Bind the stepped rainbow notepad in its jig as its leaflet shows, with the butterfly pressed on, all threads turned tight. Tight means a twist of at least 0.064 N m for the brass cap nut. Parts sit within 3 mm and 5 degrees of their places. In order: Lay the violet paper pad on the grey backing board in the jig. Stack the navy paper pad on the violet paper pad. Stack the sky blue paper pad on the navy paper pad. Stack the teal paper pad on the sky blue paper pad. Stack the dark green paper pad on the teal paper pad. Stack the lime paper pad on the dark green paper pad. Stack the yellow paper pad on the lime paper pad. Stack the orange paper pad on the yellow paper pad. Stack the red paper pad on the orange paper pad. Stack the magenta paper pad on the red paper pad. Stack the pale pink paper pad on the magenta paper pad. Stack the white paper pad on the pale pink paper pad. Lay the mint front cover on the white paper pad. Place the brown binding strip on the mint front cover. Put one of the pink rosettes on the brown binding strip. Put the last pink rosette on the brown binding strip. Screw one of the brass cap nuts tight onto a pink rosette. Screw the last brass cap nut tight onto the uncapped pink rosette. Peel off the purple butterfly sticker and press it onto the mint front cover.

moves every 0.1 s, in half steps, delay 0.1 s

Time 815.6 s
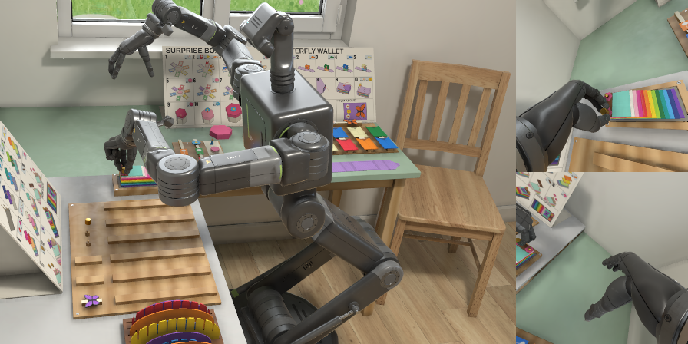C530 R423703736500600500406500467096t515488623i521606624m504606625r487607622l472604602e495690793 L429749669499600500561500420008t515464624i524442625m506441624r490457556l478458551e476700578

L501498498500550500500
L501498498500552500500
L501498498500550500500
L500498500500550500500
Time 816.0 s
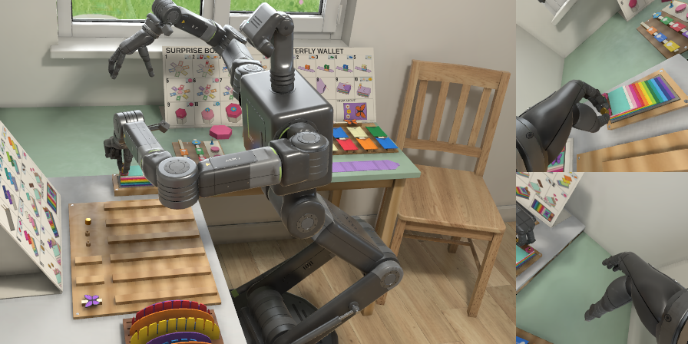C530 R423703736500600500406500467096t515488623i521606624m504606625r487607622l472604602e495690793 L429749669500600500528500404007t515464624i524442625m507441624r490457556l478458551e475703580

L500498500502552501500
L502498501502552501500t500486495i498508497m499507497
L503498499500552500500t501484494i498509497e486496540
L502498501500552500500t501481494i498510497m499508497e485476543
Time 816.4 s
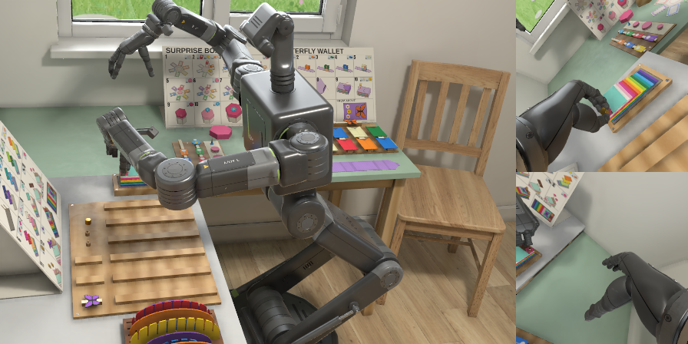C530 R423703735500600500406500467096t515488623i521606624m504606625r487607622l472604602e495690793 L428749669500600501491501400007t515464624i524443625m506442624r490457556l478458551e473706587

L502498501499552502500t501481493e484468547
L502496501499552502500t501482494i498509497
L502498501497552501500t501480492i497510496m500508496
L502498501498552499500e493490569
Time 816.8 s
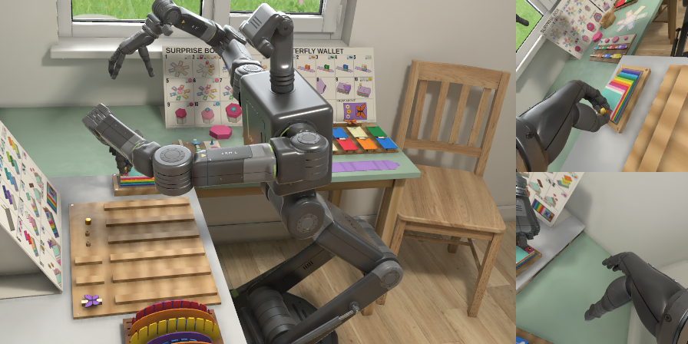C530 R423703736500600500406500467096t515488623i521606624m504606625r487607622l472604602e495690793 L428749669500600500455500411006t517464624i524443625m506443624r490457556l478458551e471702597

L503498499500552500500t499480492
L503498499499552502500m500506497
L504498499497552501500
L503496497497546501500t496481492i498512495
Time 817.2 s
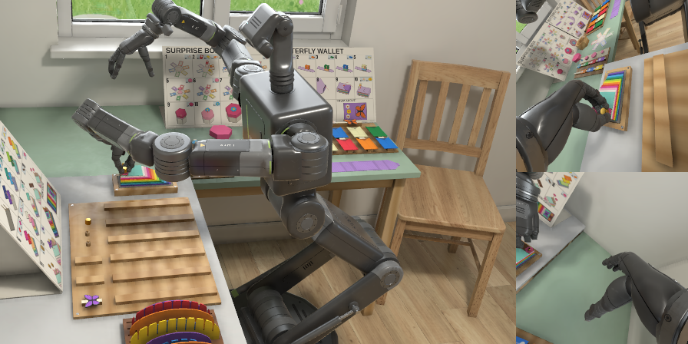C530 R423703736500600500406500467096t515488623i521606624m504606625r487607622l472604602e495690793 L428749669500600501426500433006t519463624i523442626m506444624r490457556l478458551e470700612

L504496495497530501500
hold
L504498495
Lt494481493
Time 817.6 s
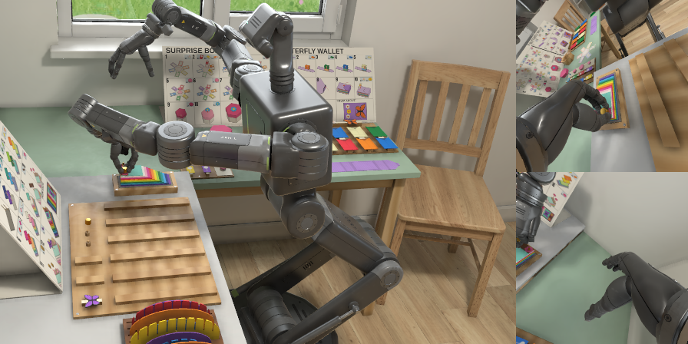C530 R423703736500600500406500467096t515488623i521606624m504606625r487607622l472604602e495690793 L428749669500600500418500443006t519463624i523441625m505444624r490457556l478458551e470699618

hold
Lt496491497i499506498m500503499
Lt500500499i500500501m500501500
Lt500501500i500499500m500499500
